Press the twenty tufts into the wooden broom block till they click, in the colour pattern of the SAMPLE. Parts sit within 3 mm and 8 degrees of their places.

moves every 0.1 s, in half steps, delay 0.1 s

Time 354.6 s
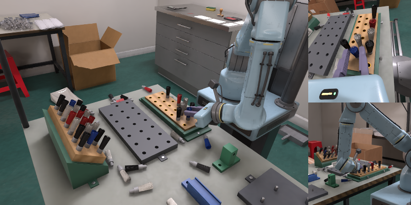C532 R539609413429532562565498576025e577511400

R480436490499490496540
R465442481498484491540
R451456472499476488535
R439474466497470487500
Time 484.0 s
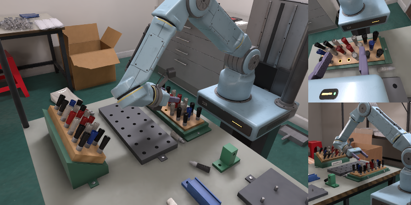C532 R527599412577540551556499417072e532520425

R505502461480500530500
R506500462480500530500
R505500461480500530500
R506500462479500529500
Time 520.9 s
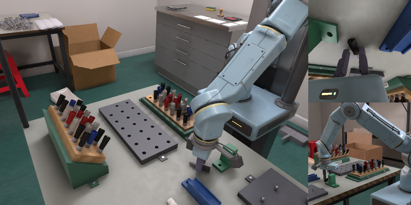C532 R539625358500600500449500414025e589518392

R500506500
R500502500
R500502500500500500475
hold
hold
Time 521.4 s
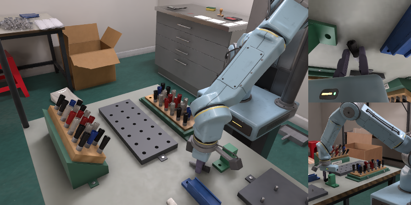C532 R539626358500600500449500414025e589519391

hold
hold
hold
hold
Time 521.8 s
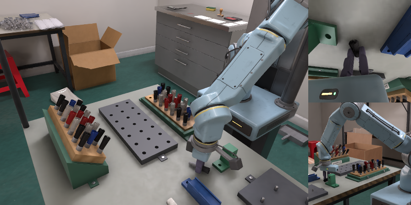C532 R539626358500600500449500414013e589519391

hold
R498484501
R494468505
R481462517500504500500
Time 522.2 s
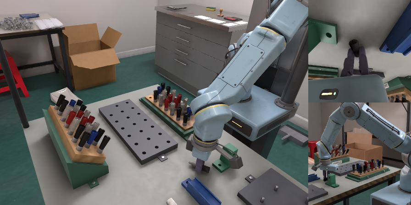C532 R539625358500600500449500414013e589518391

R465470530500506500500
R446482544500508500500
R432488555500512500500
R425496560500512500500
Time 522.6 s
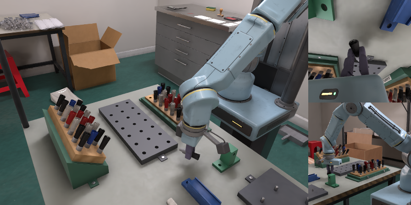C532 R532618364500600500446500416013e585514395

R430500559500512500500
R434502556501512502500
R444504548501510502500
R458508535500506500500
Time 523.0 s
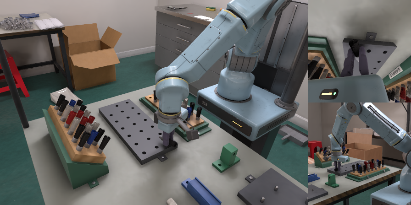C532 R515618378500600500438500422013e575513399

R473512524500504500500
R487512510
R497510502
hold
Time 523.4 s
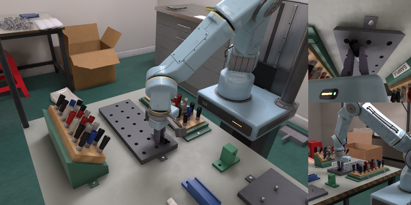C532 R510620382500600500436500423013e569514400

hold
hold
R502500499500500500512
hold
R500500500
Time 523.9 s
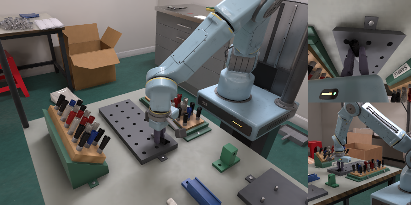C532 R510621382500600500436500423014e569515399

hold
R499498498
R496492495
R498482494504500505500
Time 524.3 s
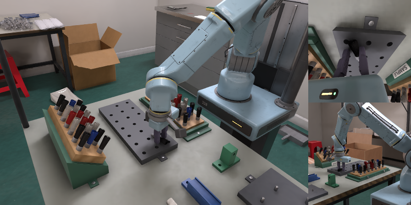C532 R510621382500600500436500423025e569515399

R501466494513500513500
R505454494519500521500
R508452494522498526500
R506460495520498525500
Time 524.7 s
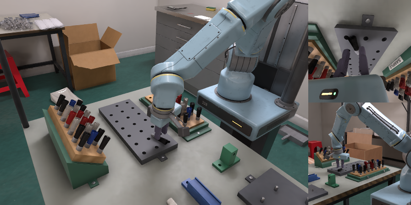C532 R510614381491599508436500423025e577514397

R505478494516500521500
R502492499510500513500
R502500499
hold
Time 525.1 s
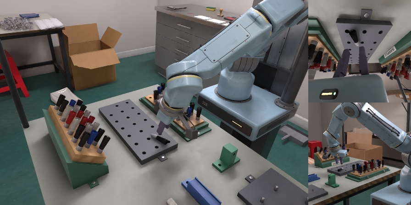C532 R512608380476595520437500423025e589516393

hold
hold
hold
R496520505500502500500e497516487
R492540509500504500500e490526480
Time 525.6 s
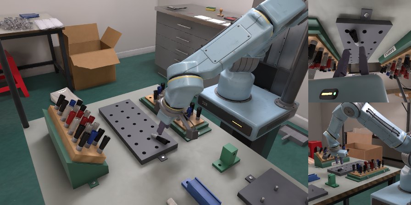C532 R512608380476595520437500423025e589516393

R492544509e484526482
R493538508e483520488
R495532504e487516490
R497528502e488514491
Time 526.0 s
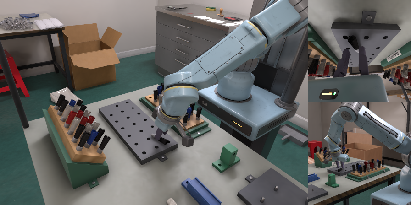C532 R510616382476595520435500424025e587521389

R498516501e494510495
R498506501e496504498
R500504500e497502500
R500504500500500500475e499502498
Re499502498
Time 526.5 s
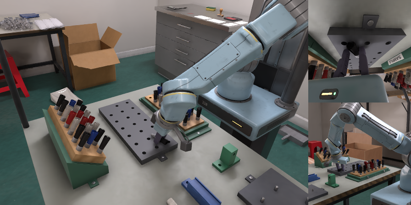C532 R510620382477595520435500424025e585523388

hold
hold
hold
hold
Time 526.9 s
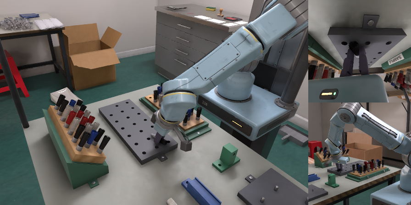C532 R510620382477595520435500424014e585523388

hold
hold
R498482501
R499458506499500498500
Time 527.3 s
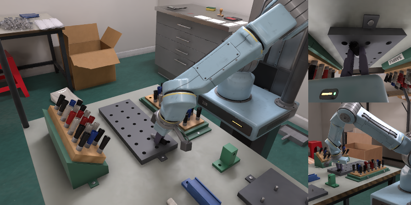C532 R510620382477595520435501424013e585523388

R499440516494500492500
R500436526488500484500
R496434541481500479500
R495434549476500473500
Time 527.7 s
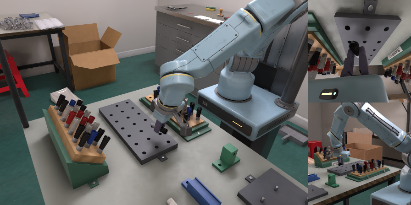C532 R509609385482597516435501424013e584513396

R493442553474500470500
R493456553474500470500
R494472555475500471500
R496486554475500471500
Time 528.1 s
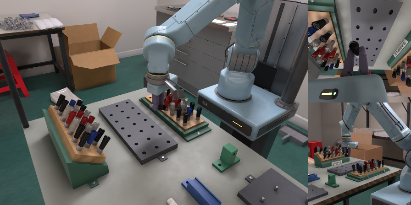C532 R508597397503600497435500424013e573500415

R495496552475500471500
R493500553475500471500
R495500552475500471500
R495500552475500471500
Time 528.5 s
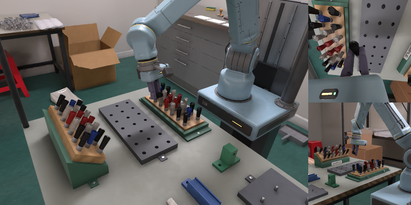C532 R508595407521596481435499424013e560498427

R493500553475498471500
R493500553474498470500
R494500555474500470500
R496500554475500471500
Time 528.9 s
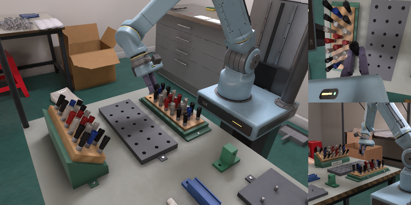C532 R506595420544581462435499424013e546501437

R496504554475500471500
R493512553475500471500
R493524553475500471500
R495534552475500471500
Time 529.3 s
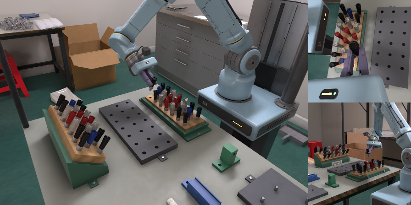C532 R505595430558564449435498424013e532507448

R497542548478500474500
R496544541480500477500
R498538530485500484500
R497530520491500489500
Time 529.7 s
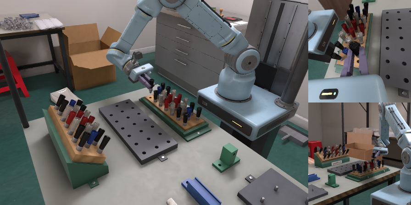C532 R504604442569539439434498425013e518520461

R499516508
R500506503
R501502502500500500500
R500500500
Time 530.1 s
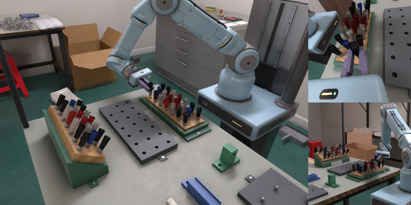C532 R504608444571533437434498425013e514525464

R500500500
R500504500
R500508500
R500510500
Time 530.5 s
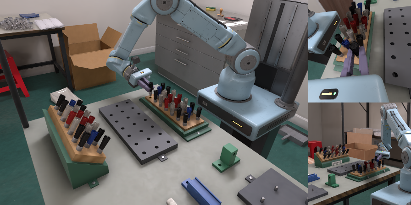C532 R504609444571533437434498425013e514526464

R500510500
R500514500
R500518500
R500524500
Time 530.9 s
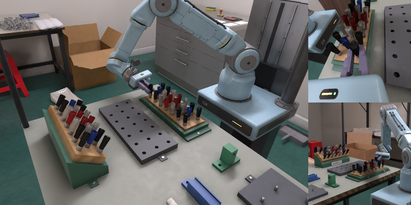C532 R504611444571533437434498425013e513527464

R500524500e490520490
R500520500
hold
R500518500501498504500
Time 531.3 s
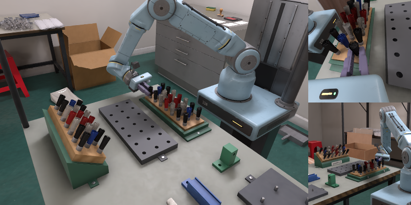C532 R504613444571531437434499425013e511530464

hold
R500516500
R500508500
R500500500
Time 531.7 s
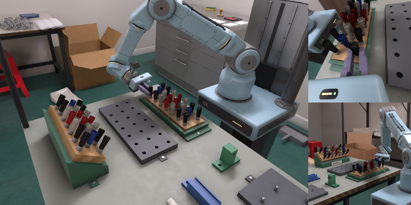C532 R504613444571531437434499425013e511530464

R500498500
hold
hold
R500498500500500500512
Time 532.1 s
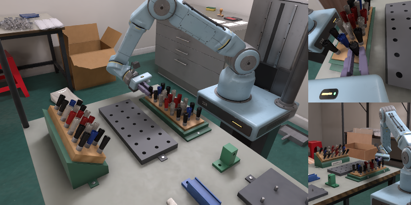C532 R504613444571532438435498424013e512529463

hold
hold
hold
R499496498
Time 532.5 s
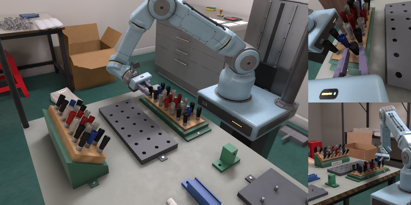C532 R504613444571532438434498425025e512529463

R496492495
R493482498
R486468505
R486454511500500500515
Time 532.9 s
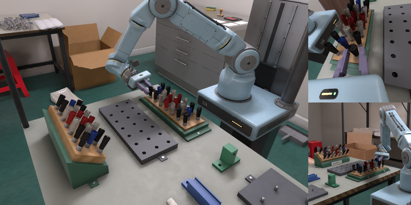C532 R503611444571532438435498424025e513528463

R487446513
R490438507500500500540
R497430502500500500537
R500426500
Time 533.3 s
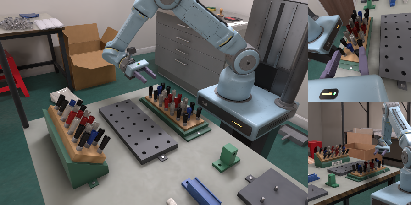C532 R500599446571533438435498424048e517521467

R500428500
R500438500
R500452500
R500470500
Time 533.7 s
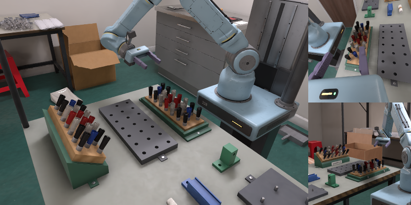C532 R500584446571533438434499424072e524513470

R500488500
hold
hold
hold
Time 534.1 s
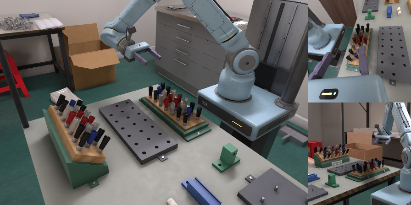C532 R500580446571533438435498424072e526511470

hold
hold
hold
hold
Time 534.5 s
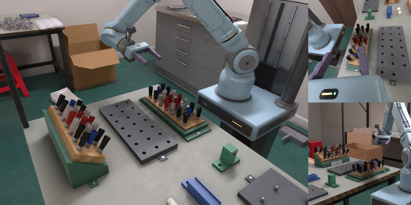C532 R500580446571532438434498424072e526511470

hold
hold
hold
hold
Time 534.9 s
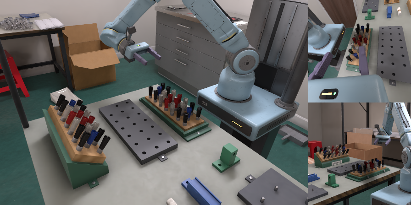C532 R500580446571532438434498424072e526511470

done
